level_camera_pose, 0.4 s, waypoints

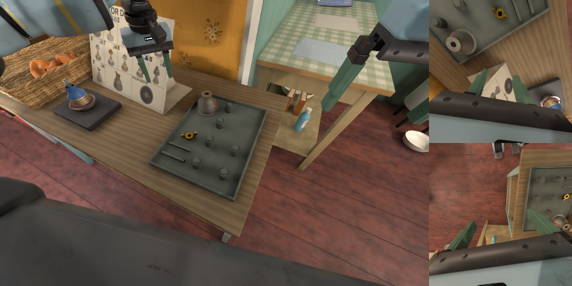R 230 160 180, 0 100 0, -98 0 22, 110. L -166 272 446, -1 100 0, -92 0 -39, 53. Base. Camera 441, 0 81 59, 100 0 0
R558540295500600500402500522110 L459568361499600500408500461053 B500500500

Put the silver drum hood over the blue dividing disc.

L481574365499600501425500434053
